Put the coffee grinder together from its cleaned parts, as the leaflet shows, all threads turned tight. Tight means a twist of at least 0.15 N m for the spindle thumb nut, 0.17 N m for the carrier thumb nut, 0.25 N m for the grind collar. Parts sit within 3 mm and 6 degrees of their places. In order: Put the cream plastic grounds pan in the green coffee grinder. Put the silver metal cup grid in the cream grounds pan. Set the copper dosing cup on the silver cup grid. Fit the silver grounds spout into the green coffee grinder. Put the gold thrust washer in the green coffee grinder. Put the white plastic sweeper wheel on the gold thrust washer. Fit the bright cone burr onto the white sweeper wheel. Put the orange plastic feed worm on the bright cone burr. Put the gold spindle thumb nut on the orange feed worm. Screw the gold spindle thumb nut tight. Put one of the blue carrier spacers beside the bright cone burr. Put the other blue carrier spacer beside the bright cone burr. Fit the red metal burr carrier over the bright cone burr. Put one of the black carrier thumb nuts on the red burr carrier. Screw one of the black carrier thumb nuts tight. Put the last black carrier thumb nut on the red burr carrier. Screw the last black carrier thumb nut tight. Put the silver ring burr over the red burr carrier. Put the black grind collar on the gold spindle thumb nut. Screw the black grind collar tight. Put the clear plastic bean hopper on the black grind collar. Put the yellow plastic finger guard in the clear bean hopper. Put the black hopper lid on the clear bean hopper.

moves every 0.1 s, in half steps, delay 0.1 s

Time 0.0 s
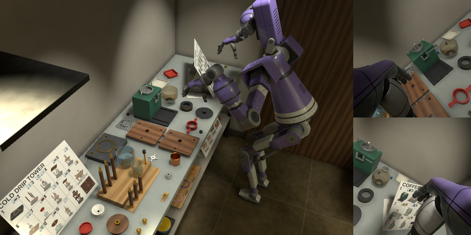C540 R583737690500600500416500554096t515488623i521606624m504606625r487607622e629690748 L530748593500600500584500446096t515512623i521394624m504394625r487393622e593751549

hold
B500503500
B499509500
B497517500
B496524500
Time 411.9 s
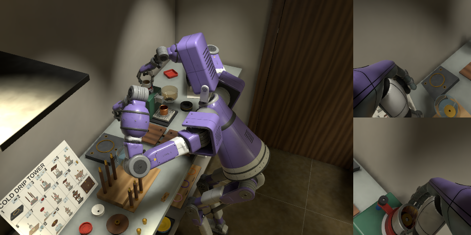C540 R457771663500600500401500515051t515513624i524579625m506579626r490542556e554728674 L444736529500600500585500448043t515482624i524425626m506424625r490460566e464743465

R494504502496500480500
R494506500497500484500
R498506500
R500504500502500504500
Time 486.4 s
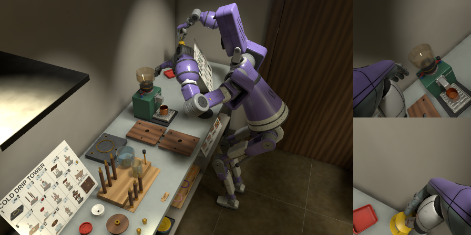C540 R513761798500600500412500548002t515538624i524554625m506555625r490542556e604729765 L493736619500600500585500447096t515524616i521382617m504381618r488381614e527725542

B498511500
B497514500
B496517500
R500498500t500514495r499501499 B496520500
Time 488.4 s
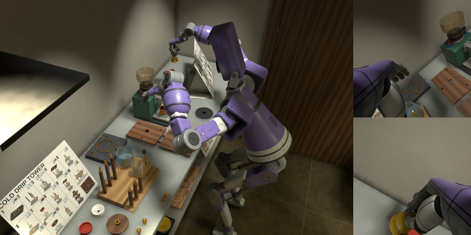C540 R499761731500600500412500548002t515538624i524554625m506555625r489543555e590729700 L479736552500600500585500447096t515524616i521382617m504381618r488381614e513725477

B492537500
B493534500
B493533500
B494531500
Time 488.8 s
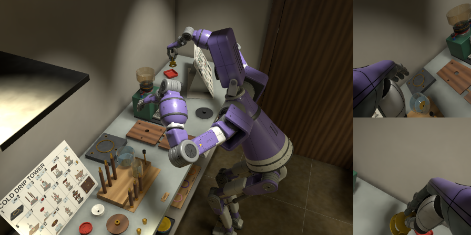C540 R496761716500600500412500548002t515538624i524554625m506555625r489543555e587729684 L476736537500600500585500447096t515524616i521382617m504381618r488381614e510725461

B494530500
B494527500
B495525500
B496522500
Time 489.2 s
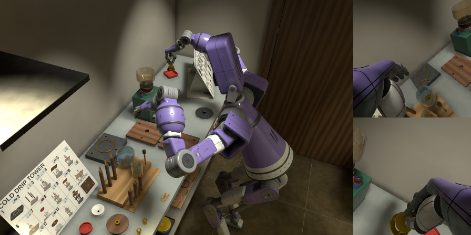C540 R494761705500600500412500548002t515538624i524554625m506555625r489543555e585729672 L474736526500600500585500447096t515524616i521382617m504381618r488381614e508725449

B496519500
B497516500
B497513500
B498510500
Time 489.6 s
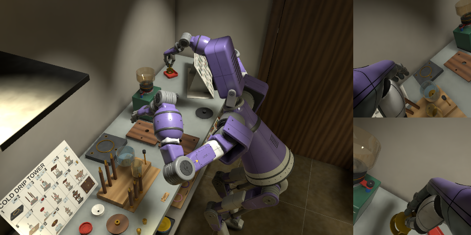C540 R492761698500600500412500548002t515538624i524554625m506555625r489543555e583729665 L473736519500600500585500447096t515524616i521382617m504381618r488381614e506725442

B499507500
hold
hold
hold
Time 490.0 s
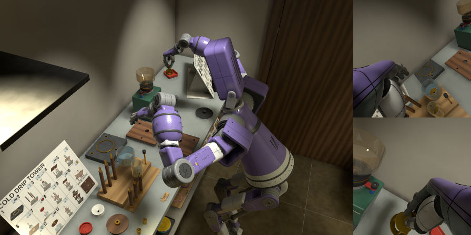C540 R492761696500600500412500548002t515538624i524554625m506555625r489543555e583729663 L472736518500600500585500447096t515524616i521382617m504381618r488381614e506725440

hold
hold
hold
hold
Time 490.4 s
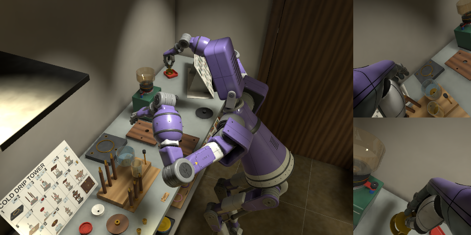C540 R492761696500600500412500548002t515538624i524554625m506555625r489543555e583729663 L472736518500600500585500447096t515524616i521382617m504381618r488381614e506725440

hold
R489480491
R478456480500498500500
R467434469500496500500
R459420461500496502500
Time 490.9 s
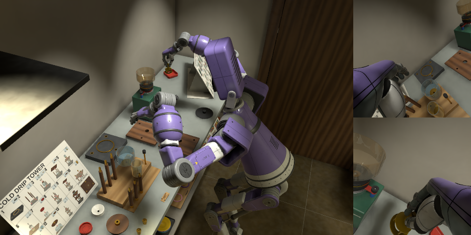C540 R488753692500600500412500547002t515538624i524554625m506555625r489543555e578726662 L472736518500600500585500447096t515524616i521382617m504381618r488381614e506725440

R456414457500496502500
R454416456
R448422450500496500500e441450463
R443434447
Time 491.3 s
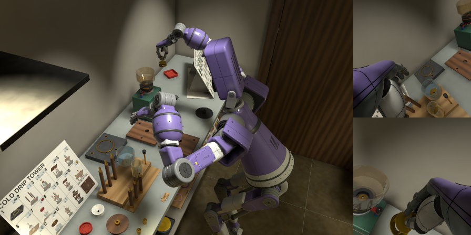C540 R479737684499600500411499545002t515538624i524554625m506555625r489543555e566716656 L472736518500600500585500447096t515524616i521382617m504381618r488381614e506725440

R435452439502496502500
R430478434502496502500
R428500434500496502500
R437518441500496502500
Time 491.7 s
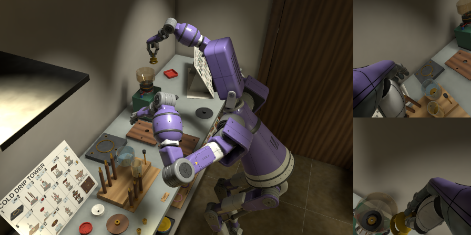C540 R465729671498600500409498542002t515538624i524554625m506555625r489543555e553712646 L472736518500600500585500447096t515524616i521382617m504381618r488381614e506725440

R456540459
R478556480e501522510
R496562496e514524521
R500564500e516528523
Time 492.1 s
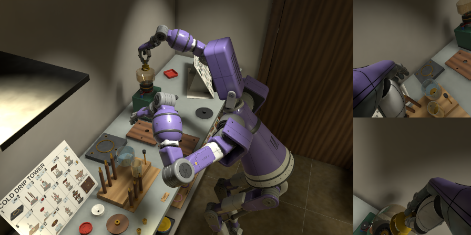C540 R457738663498600500409498541002t515538624i524554625m506555625r489543555e551716647 L472736518500600500585500447096t515524616i521382617m504381618r488381614e506725440

R500568500e512530521
R500564500
R500556500498500500500
R502544500
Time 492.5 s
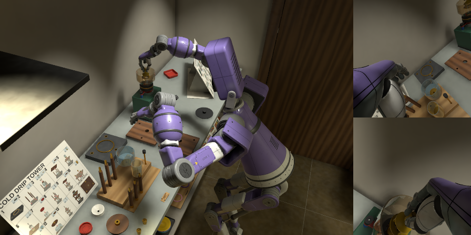C540 R457753663498600500409498541002t515538624i524554625m506555625r489543555e553722651 L472736518500600500585500447096t515524616i521382617m504381618r488381614e506725440

R502524500
hold
hold
hold
hold
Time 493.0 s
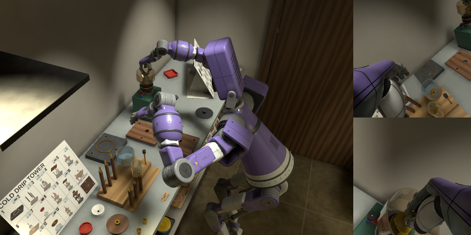C540 R457756663498600500409498541002t515538624i524554625m506555625r489543555e554724651 L472736518500600500585500447096t515524616i521382617m504381618r488381614e506725440

R498506500
R498512500502500502500
R500516500
R500516500
hold
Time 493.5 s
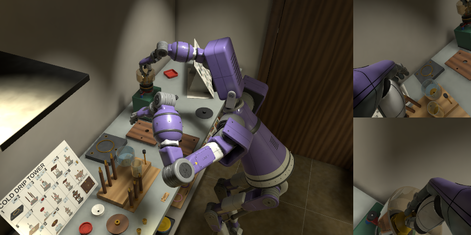C540 R457759663497600501409497541002t515538624i524554625m506555625r489543555e554725652 L472736518500600500585500447096t515524616i521382617m504381618r488381614e506725440

R500502502
hold
hold
Rt501510496i498493497m500494497
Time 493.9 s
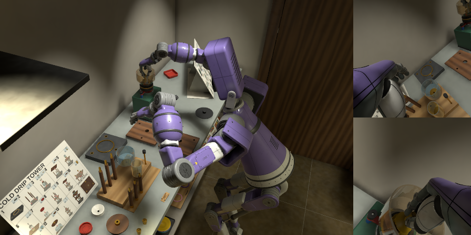C540 R457760663497600500409497541002t515538624i524554625m506555625r489543555e554726652 L472736518500600500585500447096t515524616i521382617m504381618r488381614e506725440

Rt500504499i499498499m500498499
Rt500499500i500501500m500501500
Rt500499500i500502500m500502500
Rt500499500i500502500m500502500
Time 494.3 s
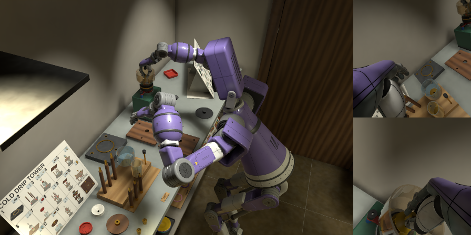C540 R457760663497600500409497541005t515536624i524555626m506557625r489543555e555726652 L472736518500600500585500447096t515524616i521382617m504381618r488381614e506725440

Rt500498500i500502500m500502500
Rt500494500i500507500m500506500r500499502
Ri500509500m500506500r500499505
Ri500506500m500504500
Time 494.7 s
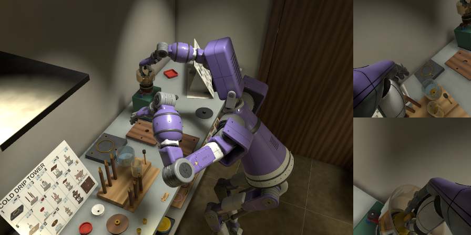C540 R457760663497600500409497541015t515531624i524561625m506562625r489542557e555726652 L472736518500600500585500447096t515524616i521382617m504381618r488381614e506725440

Rt500499500r501499505
R500498500r501499505
R500480498
R500458498r500499504
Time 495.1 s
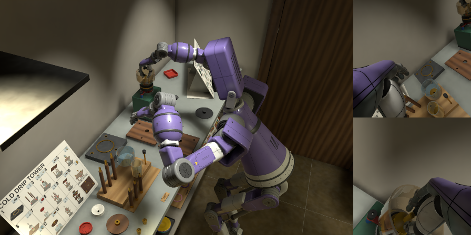C540 R457757663497600501409497541018t515530624i524564625m506563625r490541564e554725652 L472736518500600500585500447096t515524616i521382617m504381618r488381614e506725440

R500444500
R500440500
R500440500e489464483
R500436500
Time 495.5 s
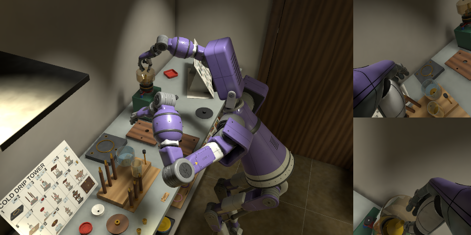C540 R457744663497600500409497541018t515530624i524564625m506563625r490541566e552719649 L472736518500600500585500447096t515524616i521382617m504381618r488381614e506725440

R500436500
R500438498
R500450500
R500462500
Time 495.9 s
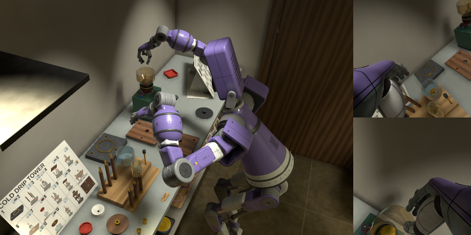C540 R457733663497600500409497541018t515530624i524564625m506563625r490541566e549713644 L472736518500600500585500447096t515524616i521382617m504381618r488381614e506725440

R500480500
R500494500
hold
hold
R524508500500498500500t500494500i500506500m500506500
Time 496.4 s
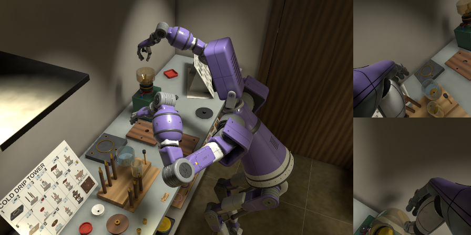C540 R457730663497600501409497540018t515530624i524564625m506563625r490541566e548712643 L472736518500600500585500447096t515524616i521382617m504381618r488381614e506725440

R550518500500496500500t500490500i500510500m500510500
R576528502500496500500
R592534498500494498500i500505500e597520558
R600536498498492498500
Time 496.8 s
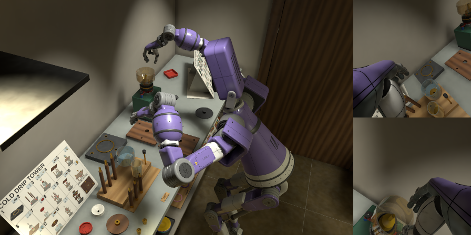C540 R472735663497600501407496537037t514521624i524573625m506573625r490541566e565716655 L472736518500600500585500447096t515524616i521382617m504381618r488381614e506725440

R600534498498492498500
R600538498498494498500
R596542496498494498500
R594548496498492498500
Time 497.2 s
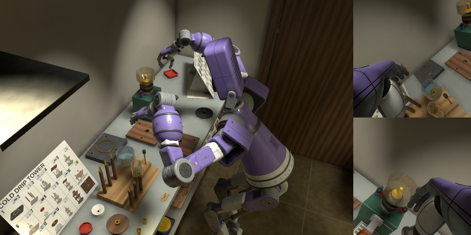C540 R493744662497600501406497533038t514520624i524573625m506573625r490541566e587724663 L472736518500600500585500447096t515524616i521382617m504381618r488381614e506725440

R592554498500492496500
R588560499500492496500
R584566497498492498500
R578572498498492498500
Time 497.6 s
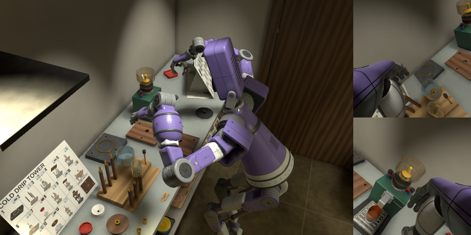C540 R512757662498600501404498527038t514520624i524573625m506573625r490541566e607733663 L472736518500600500585500447096t515524616i521382617m504381618r488381614e506725440

R574576498498494498500
R572578498498494498500
R570578500500494498500
R570578498500492498500e577530465 Le500498500
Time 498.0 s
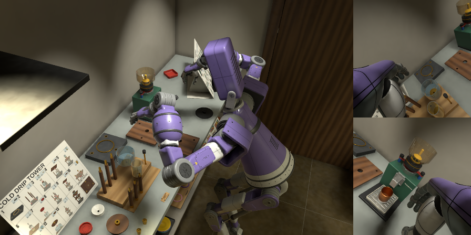C540 R528774661499600500403499523038t514520624i524573625m506573625r490541566e626740658 L472736518500600500585500447096t515524616i521382617m504381618r488381614e506725440

R570578498500492498500
R568576498498494500500
R570580498498494498500
R566584499500494498500e556514455
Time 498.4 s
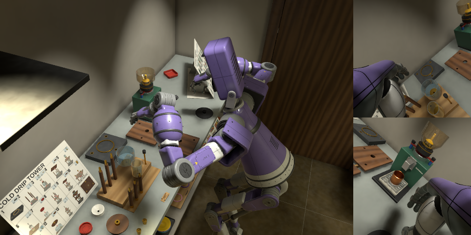C540 R545793661500600500401500517038t514520624i524573625m506573625r490541566e642745649 L472736518500600500585500447096t515524616i521382617m504381618r488381614e506725440

R554588500e545512462
R534592499500496500500e520506480
R514588501
R504570502
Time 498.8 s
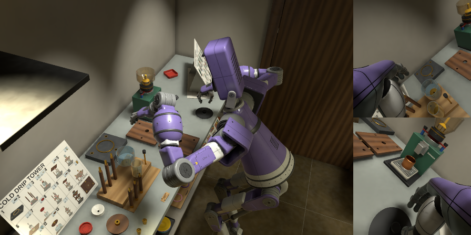C540 R552812661500600500401500514038t514520624i524573625m506573625r490541566e647746644 L472736518500600500585500447096t515524616i521382617m504381618r488381614e506725440

R502548500
R500524500
hold
hold
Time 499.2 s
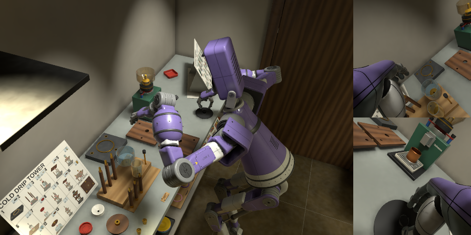C540 R552817661500600500401500515038t514520624i524573625m506573625r490541566e645746646 L472736518500600500585500447096t515524616i521382617m504381618r488381614e506725440

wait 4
R498498500
hold
hold
hold
R500518500e494508502
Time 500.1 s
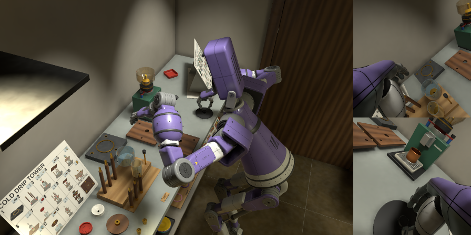C540 R551817661500600500401500515038t514520624i524573625m506573625r490541566e645746646 L472736518500600500585500447096t515524616i521382617m504381618r488381614e506725440

R498538500t501503500i500497500m500497500
R498542502t501505500i500495500m500495500
R498534500i500495500
R500520500t500504500i500495500m500495500
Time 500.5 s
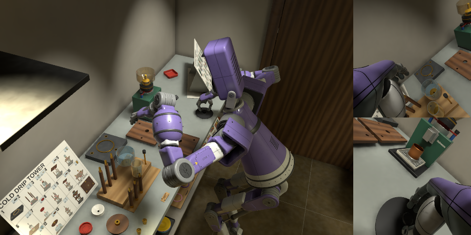C540 R551824661500600500401500515031t515523624i524570625m506570625r490541566e642746648 L472736518500600500585500447096t515524616i521382617m504381618r488381614e506725440

Rt500503500i500495500m500495500
Rt500503500i500495500m500495500
Rt500503500i500494500m500495500
Rt500503500i500494500m500495500
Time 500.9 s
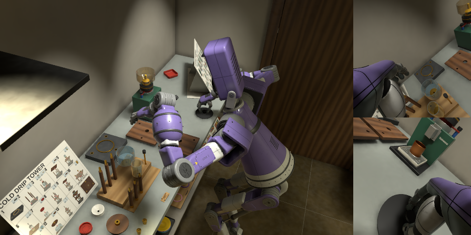C540 R551825661500600500401500515021t515527624i524564626m506564625r490541566e642746648 L472736518500600500585500447096t515524616i521382617m504381618r488381614e506725440

Rt500501500i500499500m500495500
Rt499500500i500498500m500499500
Rt500508498i499495498m500497498r500500499
Rt501516496i498491497m500495497r500500497
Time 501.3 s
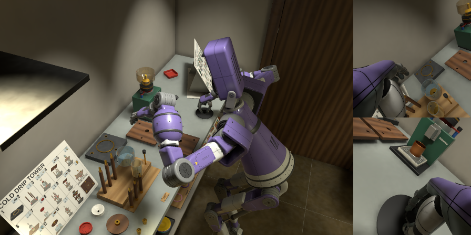C540 R551825661500600500401500515019t515527624i524561626m506561625r490541566e642746648 L472736518500600500585500447096t515524616i521382617m504381618r488381614e506725440

Ri498492497m500494497
Rr500500497
Rm500494498r500500497
R500498500t502515496i499492498
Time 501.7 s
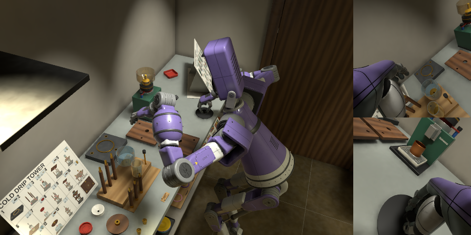C540 R551825661500600500401500515017t515528624i524561625m506561625r490541562e642746648 L472736518500600500585500447096t515524616i521382617m504381618r488381614e506725440

R500482500r500500497
R500462500m499493497r500500497
R500436500e523502482
R498418500r500501497e521506482
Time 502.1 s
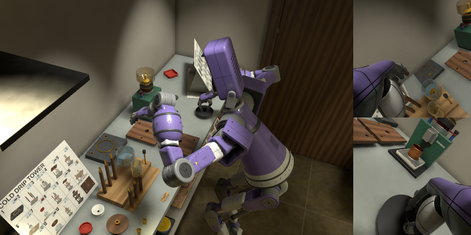C540 R551817661500600500401500515017t515529624i524561626m506561625r490541559e645746646 L472736518500600500585500447096t515524616i521382617m504381618r488381614e506725440

R492406499t502517495i498491497m500492497e509500491
R482402499t502519494i498490496m500492496e498500502
R466402501i498489496r500501499
R450410502
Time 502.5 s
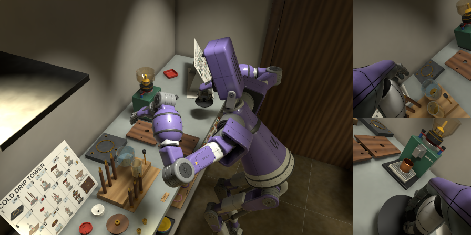C540 R547796661499600500401499515016t515529624i524561625m506560625r490542557e645746646 L472736518500600500585500447096t515524616i521382617m504381618r488381614e506725440

R440414501t502520494i498490497r500501499
R436418501
R436418501
R434416501
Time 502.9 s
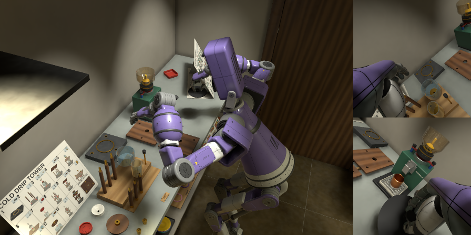C540 R532776661500600500401500515017t515529624i524561626m506561625r490543556e631742656 L472736518500600500585500447096t515524616i521382617m504381618r488381614e506725440

R436418501
R438418501
R436416501
R436420501
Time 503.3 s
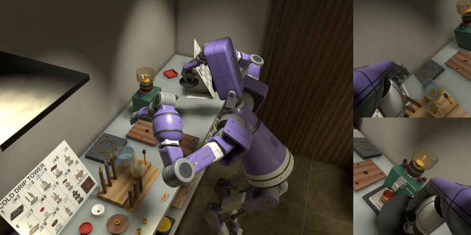C540 R520760662500600500401500515017t515529624i524561626m506561625r490543556e614736662 L472736518500600500585500447096t515524616i521382617m504381618r488381614e506725440

R430422502e417456511
R426428502
R418434503502502500500
R412448503
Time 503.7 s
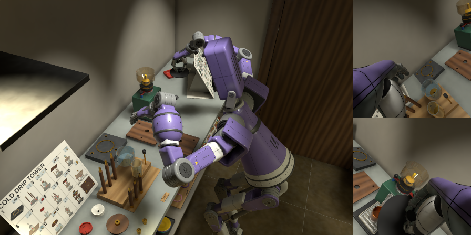C540 R501743662500600500401500515017t515529624i524561626m506561625r490543556e595726664 L472736518500600500585500447096t515524616i521382617m504381618r488381614e506725440

R404460502
R400472502e406464478
R398484502
R396488503
